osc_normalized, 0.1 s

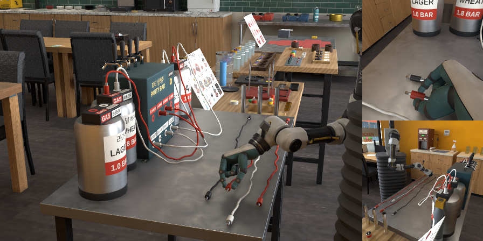R 439 -271 38, 46 40 -80, 69 -72 4, 4, tips 16 32 124, 16 59 125, 7 44 65, -10 41 58, -21 41 52. Base. Camera 1125 791 630, -42 -85 -30, -90 45 0

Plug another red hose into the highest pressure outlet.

[-0.001, -0.005, -0.021, 0.000, 0.000, 0.000, 0.99, 0.000, 0.000, 0.000, 0.000, 0.000, 0.000, 0.000, 0.000, 0.000, 0.000, 0.000, 0.000, 0.000, 0.000, 0.000, 0.000, 0.000, 0.000]
